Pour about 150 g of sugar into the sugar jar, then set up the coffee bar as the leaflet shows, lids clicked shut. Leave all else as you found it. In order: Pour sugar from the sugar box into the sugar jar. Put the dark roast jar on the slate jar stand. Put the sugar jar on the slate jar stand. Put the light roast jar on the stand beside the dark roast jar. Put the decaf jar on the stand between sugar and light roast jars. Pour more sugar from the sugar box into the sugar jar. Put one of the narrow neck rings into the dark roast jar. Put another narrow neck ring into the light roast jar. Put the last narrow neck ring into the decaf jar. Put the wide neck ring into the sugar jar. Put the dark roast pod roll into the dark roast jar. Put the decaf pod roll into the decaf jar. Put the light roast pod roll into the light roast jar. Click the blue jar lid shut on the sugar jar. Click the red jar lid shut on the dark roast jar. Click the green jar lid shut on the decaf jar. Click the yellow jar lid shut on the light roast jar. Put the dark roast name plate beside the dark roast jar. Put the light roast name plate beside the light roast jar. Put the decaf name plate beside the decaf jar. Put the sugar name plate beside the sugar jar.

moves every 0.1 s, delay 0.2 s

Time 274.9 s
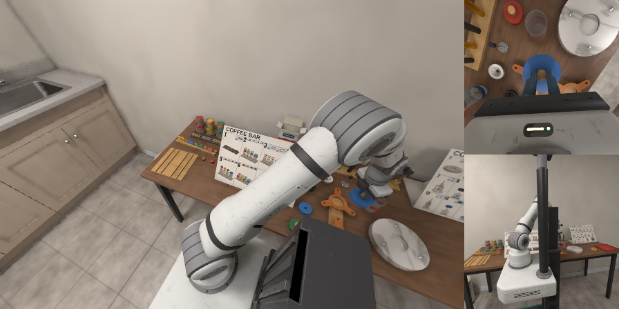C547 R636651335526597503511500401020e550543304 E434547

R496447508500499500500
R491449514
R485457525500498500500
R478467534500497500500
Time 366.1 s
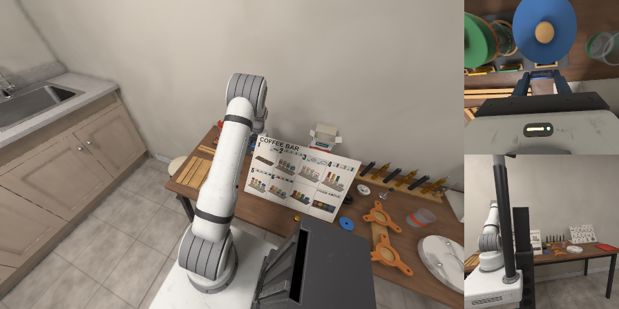C547 R537672425502600505592501460049e512555354 E434547

hold
R500500500
hold
R500500500
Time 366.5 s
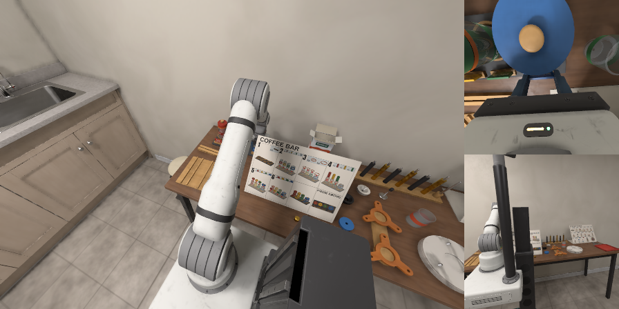C547 R539677424502600505592500460049e514558356 E434547

hold
R500500500499500499500
R499502500
R499503501
R500503500500501499500
R500502500
R500502500500500500500
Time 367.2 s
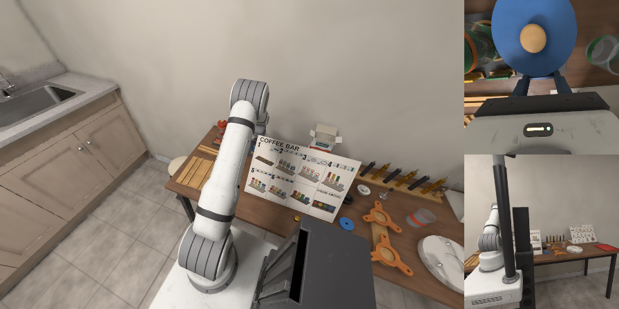C547 R539678425503600504592499460049e514559356 E434547

R500503500
R500503500
R500504500
R500507500
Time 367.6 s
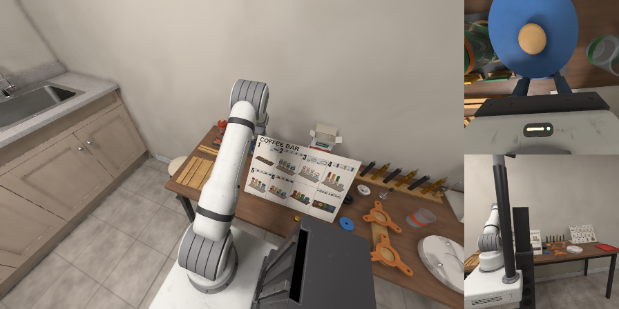C547 R539679425503600504592499460049e514560357 E434547

R500507500
hold
hold
R500501500500500500511
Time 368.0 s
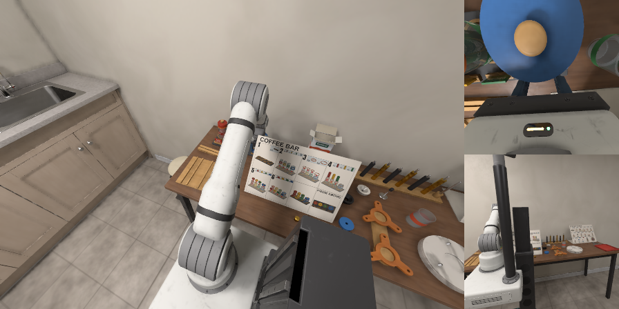C547 R539681425503600504592499460049e514561358 E434547

hold
R500501500
hold
hold
